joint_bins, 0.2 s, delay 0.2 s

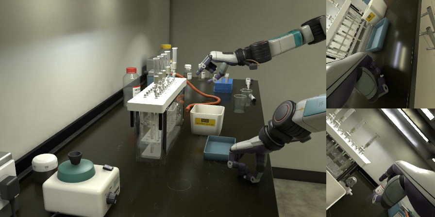R joints 53 53 -75 104 -12 -44 81, 627 -204 181, 60 -1 -80, 79 17 59, 20, tips 15 20 122, 15 75 123, 6 36 87, -9 31 78, -18 32 70. L joints 52 59 -92 104 25 -32 32, 468 226 -2, 15 18 -97, -75 66 0, 0, tips 18 -34 104, 19 -61 104, 6 -36 87, -9 -31 78, -19 -32 70. Torso joints 578. Camera 496 1061 441, 21 -93 -29, -97 -23 1

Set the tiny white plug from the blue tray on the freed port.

128 128 128 128 128 128 128 57 128 128 128 128 128 128 128 128 128 128 128 128 128 128 128 128 128 128 128 128 128 128 0 128 128 128 128 128 128 128 128 128 128 128 127 128 128 128 128
